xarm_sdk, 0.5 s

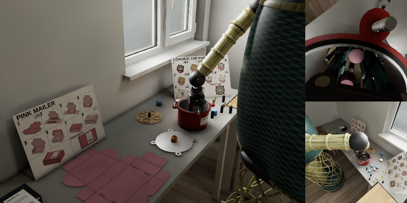R 636 -159 67, -5 2 -100, 45 90 -1, 33. Base. Camera -343 756 810, 76 -49 -44, -54 -84 0
arm.set_servo_cartesian([635.9, -159.0, 67.3, -179.6, -3.2, 153.5])
arm.set_gripper_position(254)
base.move(0.0, 0.0, 0.0)

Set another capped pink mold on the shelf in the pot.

arm.set_servo_cartesian([635.4, -159.0, 62.5, -179.6, -3.2, 153.6])
arm.set_gripper_position(228)
